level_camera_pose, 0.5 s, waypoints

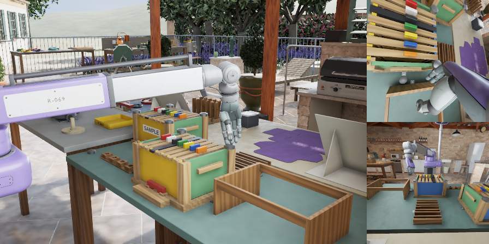R 155 379 1215, 11 88 -47, 3 47 88, 55, tips 15 12 122, 21 83 123, 4 83 122, -13 83 120, -27 84 106. Base. Camera 1398, 0 25 97, 100 0 0
R539595554511588453503547588055t500500500i500500500m500500500r500500500l500500500 B500500500

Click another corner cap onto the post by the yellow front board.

R538595536540555427482583552055
